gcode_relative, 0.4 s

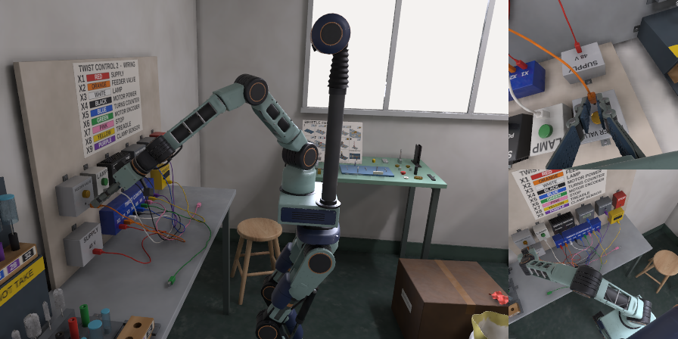R 667 367 270, 77 0 -64, 0 100 1, 15. Base. Camera 44 1430 744, 11 -95 -30, -99 -12 2

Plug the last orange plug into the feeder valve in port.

G91 G1 X17.3 Y-1.7 Z2.3 A0.0 B0.0 C0.0 S0.0
